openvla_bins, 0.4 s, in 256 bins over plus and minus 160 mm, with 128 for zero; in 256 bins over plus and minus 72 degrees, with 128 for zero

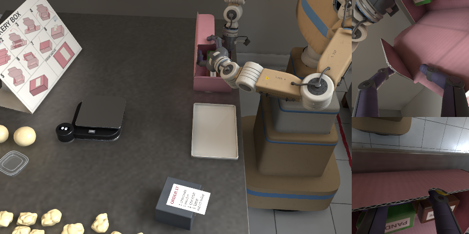R 200 -201 1719, -10 87 48, -2 48 -88, 0, tips 0 -1 142, 0 8 146. L 104 -258 1513, -35 -53 77, -58 77 26, 41, tips 0 26 145, 0 -32 146. Base. Camera 1114, 2 -69 -72

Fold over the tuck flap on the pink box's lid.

128 128 128 128 128 128 0 128 128 128 128 128 128 126 142 143 132 134 120 76 128 122 127 128 132 128 128 128 128
